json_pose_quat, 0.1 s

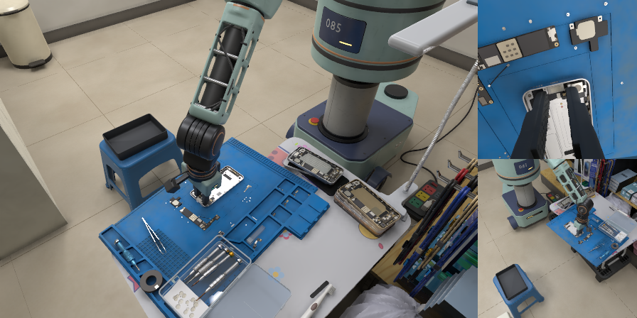R 704 66 424, 2 -13 -99, 11 -98 13, 18. Camera 945 521 1083, -44 -55 -71, -77 63 -1
{"arm": {"position": [0.704, 0.066, 0.424], "rotation": [0.066, 0.996, 0.057, 0.004], "gripper": 0.018}}

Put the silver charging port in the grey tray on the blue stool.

{"arm": {"position": [0.703, 0.066, 0.419], "rotation": [0.065, 0.996, 0.057, 0.003], "gripper": 0.015}}
